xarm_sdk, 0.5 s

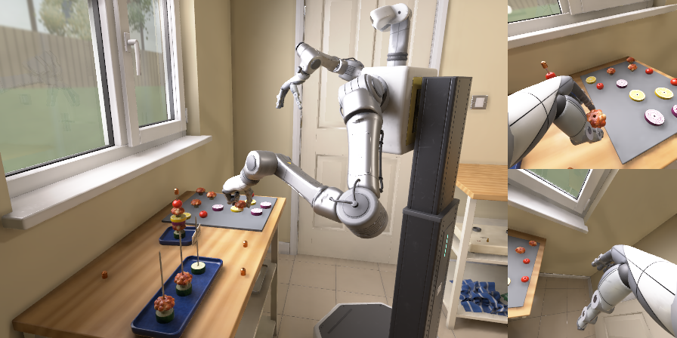R 558 -58 430, 0 0 -100, 100 0 0, 104, tips 9 -10 133, 25 112 135, 7 113 135, -11 113 131. L 397 430 120, 19 -38 -91, -90 -44 0, 26, tips 13 -19 134, 16 -74 135, 7 -48 71, -11 -45 63. Base. Camera -397 1192 536, 67 -70 -26, -73 -69 -1
right.set_servo_cartesian([558.5, -58.5, 429.8, -179.9, 0.1, 90.0])
right.set_gripper_position(850)
right.move_thumb(8.8, -10.0, 133.1)
right.move_index(24.9, 112.2, 134.9)
right.move_middle(6.5, 112.7, 135.3)
right.move_ring(-11.4, 113.1, 131.3)
left.set_servo_cartesian([397.0, 430.3, 120.5, -179.9, -25.2, -63.9])
left.set_gripper_position(210)
left.move_thumb(13.4, -19.2, 134.3)
left.move_index(16.2, -74.3, 135.4)
left.move_middle(7.2, -47.5, 71.4)
left.move_ring(-11.0, -44.7, 63.2)
base.move(0.0, 0.0, 0.0)

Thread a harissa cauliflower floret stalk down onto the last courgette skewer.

right.set_servo_cartesian([559.0, -58.7, 429.6, -179.9, 0.1, 90.0])
left.set_servo_cartesian([334.2, 536.2, 163.4, -179.9, -25.0, -46.3])
left.set_gripper_position(88)
left.move_thumb(14.4, -30.2, 132.3)
left.move_index(17.5, -63.2, 133.1)
left.move_middle(7.2, -48.5, 67.5)
left.move_ring(-11.0, -45.9, 60.3)
